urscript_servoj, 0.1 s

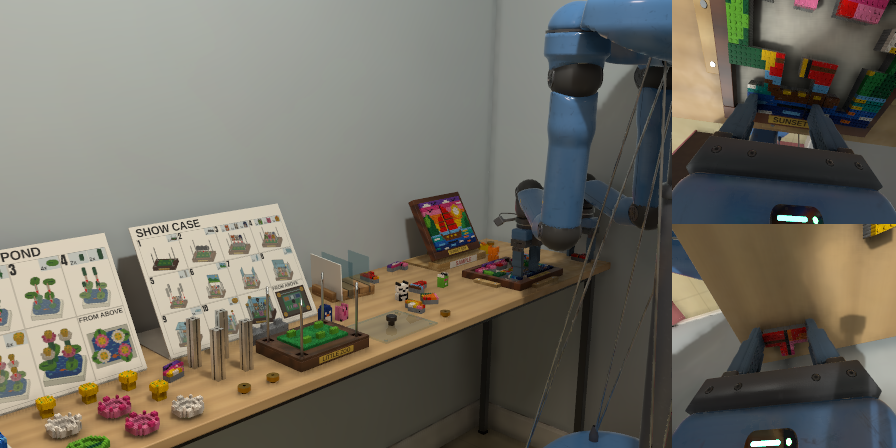R joints 31 -8 109 0 -102 64, 343 -370 24, 0 0 -100, 100 -8 -1, 59. L joints -45 1 102 0 -104 -135, 335 -41 40, -1 0 -100, 0 -100 0, 72. Torso joints 661. Base. Camera -747 1731 603, 71 -67 -21, -69 -73 0
servoj([0.5332, -0.1353, 1.9068, 0.0017, -1.7779, 1.1204]) # right
rq_move(95) # right
servoj([-0.7884, 0.0257, 1.7851, 0.0026, -1.8184, -2.3517]) # left
rq_move(61) # left
set_torso([0.661])
set_base([0.000, 0.000, 0.0000])

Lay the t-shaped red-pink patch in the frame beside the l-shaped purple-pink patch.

servoj([0.5331, -0.1349, 1.9077, 0.0017, -1.7790, 1.1208]) # right
rq_move(116) # right
servoj([-0.7884, 0.0260, 1.7862, 0.0026, -1.8196, -2.3517]) # left
set_base([0.000, 0.000, -0.0002])
